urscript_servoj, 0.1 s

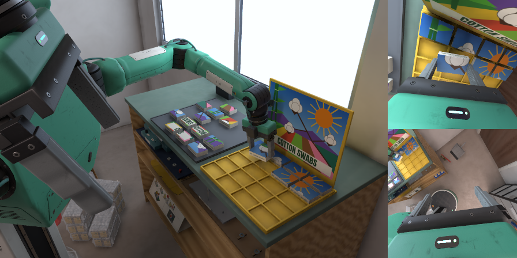R joints -1 122 45 114 -47 87 -151, 409 -298 520, 35 19 -92, 30 -95 -8, 110. L joints 90 59 -102 99 -99 73 -88, 617 364 71, 15 2 -99, 75 -65 10, 74. Torso joints 614. Base. Camera 537 -505 673, -15 84 -51, 99 15 -5
servoj([-0.0131, 2.1334, 0.7896, 1.9915, -0.8179, 1.5099, -2.6336]) # right
rq_move(0) # right
servoj([1.5777, 1.0249, -1.7750, 1.7365, -1.7254, 1.2741, -1.5363]) # left
rq_move(82) # left
set_torso([0.614])
set_base([0.000, 0.000, 0.0000])

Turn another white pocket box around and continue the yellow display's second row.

servoj([-0.0117, 2.1326, 0.7901, 1.9923, -0.8170, 1.5108, -2.6329]) # right
servoj([1.5652, 0.9757, -1.7651, 1.6809, -1.7102, 1.2501, -1.6833]) # left
rq_move(88) # left
set_base([0.000, 0.000, -0.0004])
